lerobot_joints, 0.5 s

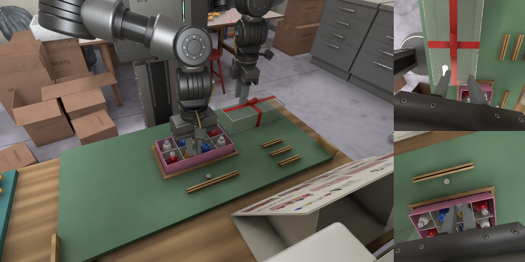R joints 102 3 -113 81 -70 15 -14, 560 -55 94, 0 0 -100, 3 -100 0, 13. L joints 111 25 -110 126 -70 9 89, 428 168 137, 1 -1 -100, 99 -17 1, 36. Torso joints 689. Base. Camera 963 -211 540, -70 29 -66, 38 93 0
{"right_j1.pos": 102.5, "right_j2.pos": 3.3, "right_j3.pos": -112.7, "right_j4.pos": 81.0, "right_j5.pos": -70.1, "right_j6.pos": 15.5, "right_j7.pos": -13.5, "right_grip.pos": 12, "left_j1.pos": 111.1, "left_j2.pos": 25.2, "left_j3.pos": -109.6, "left_j4.pos": 125.6, "left_j5.pos": -70.3, "left_j6.pos": 9.3, "left_j7.pos": 89.2, "left_grip.pos": 33, "t1.pos": 688.7, "forward.pos": 0.0, "left.pos": 0.0, "turn_left.pos": 0.0}

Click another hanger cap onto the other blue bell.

{"right_j1.pos": 103.9, "right_j2.pos": -2.7, "right_j3.pos": -112.6, "right_j4.pos": 83.6, "right_j5.pos": -68.2, "right_j6.pos": 16.3, "right_j7.pos": -4.9, "right_grip.pos": 0, "left_j1.pos": 114.8, "left_j2.pos": 33.8, "left_j3.pos": -115.6, "left_j4.pos": 131.1, "left_j5.pos": -68.2, "left_j6.pos": 8.3, "left_j7.pos": 96.7, "left_grip.pos": 33, "t1.pos": 688.7, "forward.pos": -0.1, "left.pos": 0.0, "turn_left.pos": 0.0}
